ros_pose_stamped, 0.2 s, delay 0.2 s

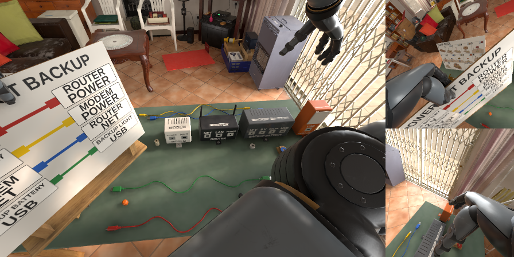R 330 -595 376, 28 -6 -96, -50 -86 -9, 96, tips 17 -13 122, 29 106 123, 6 107 125, -18 107 121. L 487 89 428, -20 -6 -98, -94 -28 20, 0, tips 17 -40 123, 24 -55 125, 6 -54 124, -13 -52 120. Base. Head -35 50. Camera 114 -44 613, 53 -37 -77, -57 -82 0
right_pose: {position: {x: 0.3300, y: -0.5953, z: 0.3755}, orientation: {x: -0.954, y: 0.265, z: -0.143, w: 0.007}}
right_gripper: {position: 0.0960}
right_thumb: {thumb_x: 0.0169, thumb_y: -0.0128, thumb_z: 0.1219}
right_index: {index_x: 0.0291, index_y: 0.1061, index_z: 0.1235}
right_middle: {middle_x: 0.0056, middle_y: 0.1071, middle_z: 0.1246}
right_ring: {ring_x: -0.0180, ring_y: 0.1069, ring_z: 0.1210}
left_pose: {position: {x: 0.4875, y: 0.0894, z: 0.4282}, orientation: {x: 0.797, y: -0.595, z: -0.062, w: 0.082}}
left_gripper: {position: 0.0000}
left_thumb: {thumb_x: 0.0172, thumb_y: -0.0403, thumb_z: 0.1228}
left_index: {index_x: 0.0242, index_y: -0.0549, index_z: 0.1245}
left_middle: {middle_x: 0.0056, middle_y: -0.0539, middle_z: 0.1237}
left_ring: {ring_x: -0.0130, ring_y: -0.0522, ring_z: 0.1204}
base: {forward: 0.0000, left: 0.0000, turn_left: 0.000}
head: {pan: -0.611, tilt: 0.874}

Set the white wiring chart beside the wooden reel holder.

right_pose: {position: {x: 0.3296, y: -0.5955, z: 0.3755}, orientation: {x: -0.954, y: 0.265, z: -0.143, w: 0.007}}
right_thumb: {thumb_x: 0.0168, thumb_y: -0.0127, thumb_z: 0.1219}
right_index: {index_x: 0.0291, index_y: 0.1059, index_z: 0.1235}
right_middle: {middle_x: 0.0056, middle_y: 0.1070, middle_z: 0.1246}
right_ring: {ring_x: -0.0180, ring_y: 0.1068, ring_z: 0.1211}
left_pose: {position: {x: 0.5192, y: 0.1737, z: 0.4272}, orientation: {x: 0.877, y: -0.468, z: -0.055, w: 0.099}}
left_thumb: {thumb_x: 0.0241, thumb_y: -0.0771, thumb_z: 0.1018}
left_index: {index_x: 0.0222, index_y: -0.0309, index_z: 0.1125}
left_middle: {middle_x: 0.0056, middle_y: -0.0439, middle_z: 0.1183}
left_ring: {ring_x: -0.0122, ring_y: -0.0476, ring_z: 0.1183}
head: {pan: -0.608, tilt: 0.872}
